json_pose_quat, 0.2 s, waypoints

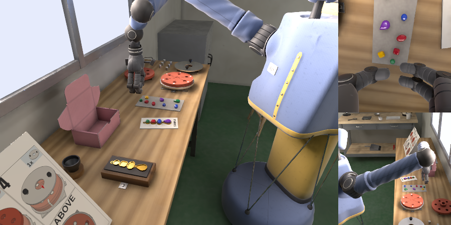R 740 -240 888, 0 0 -100, 49 87 0, 18, tips 0 -21 159, 15 19 160, -15 19 160. Base. Camera 912 733 1361, -27 -81 -52, -95 32 0
{"arm": {"position": [0.740, -0.240, 0.888], "rotation": [0.003, -0.255, -0.967, 0.000], "gripper": 0.018, "thumb": [0.000, -0.021, 0.159], "index": [0.015, 0.019, 0.160], "middle": [-0.015, 0.019, 0.160]}, "base": [0.000, 0.000, 0.000]}

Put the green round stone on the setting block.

{"arm": {"position": [0.741, -0.242, 0.873], "rotation": [0.003, -0.263, -0.965, -0.001], "gripper": 0.017, "thumb": [0.000, -0.021, 0.158]}}
